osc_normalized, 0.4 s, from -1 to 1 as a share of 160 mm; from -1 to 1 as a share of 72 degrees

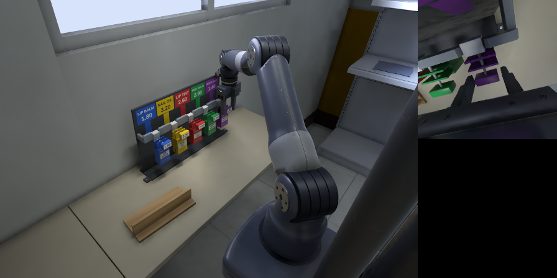R 548 -343 179, -6 0 -100, -1 -100 0, 53. Base. Camera -35 448 737, 53 -60 -59, -74 -67 2

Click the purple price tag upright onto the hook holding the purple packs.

[-0.184, -0.037, 0.033, 0.000, 0.000, 0.000, 0.04, 0.000, 0.000, 0.000]
